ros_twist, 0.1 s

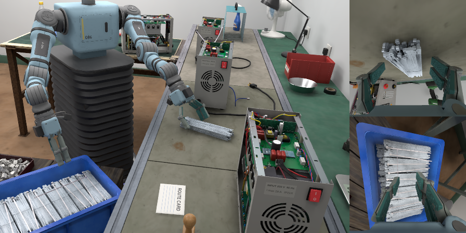R 551 -375 234, 32 13 -94, 94 5 33, 40. L 689 127 299, 65 16 -75, -22 97 1, 104. Camera 1562 -694 908, -70 57 -44, 61 79 5

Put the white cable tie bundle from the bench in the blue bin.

right_twist: {linear: {x: 0.000, y: 0.000, z: 0.000}, angular: {x: 0.00, y: 0.00, z: 0.00}}
right_gripper: {position: 0.040}
left_twist: {linear: {x: 0.000, y: 0.000, z: 0.000}, angular: {x: 0.00, y: 0.00, z: 0.00}}
left_gripper: {position: 0.104}
